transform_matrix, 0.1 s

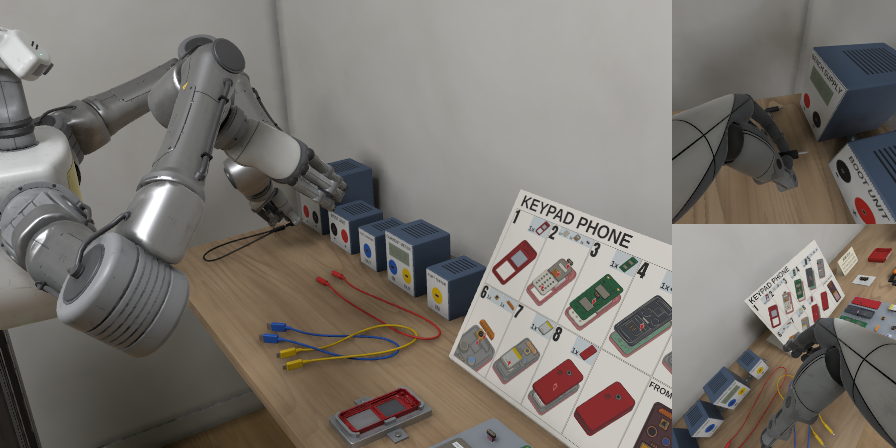R 466 -300 330, 48 58 -66, 56 -78 -28, 104, tips 9 -10 133, 25 112 135, 7 113 135, -11 113 131. L 569 153 66, 58 -8 -81, 14 -97 20, 0, tips 18 -40 122, 21 -61 123, 7 -49 68, -11 -46 60. Base. Camera 161 -1293 670, 31 87 -38, 93 -36 -8
right matrix: 0.673 0.562 0.481 0.466 0.236 -0.779 0.581 -0.300 0.701 -0.277 -0.657 0.330; gripper: 0.104; thumb: 0.009 -0.010 0.133; index: 0.025 0.112 0.135; middle: 0.007 0.113 0.135; ring: -0.011 0.113 0.131
left matrix: 0.801 0.136 0.583 0.569 0.224 -0.971 -0.082 0.153 0.555 0.196 -0.808 0.066; gripper: 0.000; thumb: 0.018 -0.040 0.122; index: 0.021 -0.061 0.123; middle: 0.007 -0.049 0.068; ring: -0.011 -0.046 0.060
base: 0.000 0.000 0.000

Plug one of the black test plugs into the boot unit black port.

right matrix: 0.672 0.563 0.481 0.466 0.237 -0.779 0.580 -0.300 0.702 -0.276 -0.657 0.331
left matrix: 0.796 0.131 0.591 0.589 0.251 -0.960 -0.124 0.129 0.551 0.247 -0.797 0.050; thumb: 0.019 -0.060 0.112; index: 0.023 -0.042 0.111; middle: 0.007 -0.048 0.068; ring: -0.011 -0.046 0.061
